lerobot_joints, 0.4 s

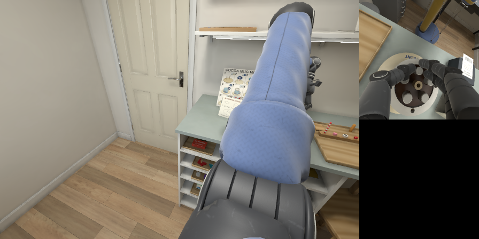R joints -5 118 -100 58 -57 101 -8, -72 -1023 160, 2 58 -81, 87 40 30, 12, tips 0 -19 175, 15 8 175, -15 22 178. Torso joints 622. Base. Head -60 32. Camera 96 -88 560, 43 -73 -53, -86 -51 0
{"j1.pos": -4.9, "j2.pos": 118.2, "j3.pos": -100.2, "j4.pos": 58.4, "j5.pos": -56.7, "j6.pos": 101.4, "j7.pos": -8.2, "grip.pos": 8, "thumb_x.pos": 0.0, "thumb_y.pos": -19.4, "thumb_z.pos": 175.4, "index_x.pos": 15.2, "index_y.pos": 7.8, "index_z.pos": 174.8, "middle_x.pos": -15.2, "middle_y.pos": 22.1, "middle_z.pos": 177.7, "t1.pos": 622.5, "forward.pos": 0.0, "left.pos": 0.0, "turn_left.pos": 0.0, "pan.pos": -59.6, "tilt.pos": 31.7}

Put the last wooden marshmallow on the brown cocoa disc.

{"j1.pos": -5.7, "j2.pos": 118.9, "j3.pos": -100.4, "j4.pos": 58.6, "j5.pos": -55.9, "j6.pos": 102.3, "j7.pos": -8.0, "grip.pos": 18, "thumb_x.pos": 0.0, "thumb_y.pos": -28.2, "thumb_z.pos": 177.6, "index_x.pos": 15.2, "index_y.pos": 19.8, "index_z.pos": 177.8, "middle_x.pos": -15.2, "middle_y.pos": 22.6, "middle_z.pos": 177.8, "t1.pos": 622.5, "forward.pos": 0.0, "left.pos": 0.0, "turn_left.pos": 0.0, "pan.pos": -59.6, "tilt.pos": 31.7}
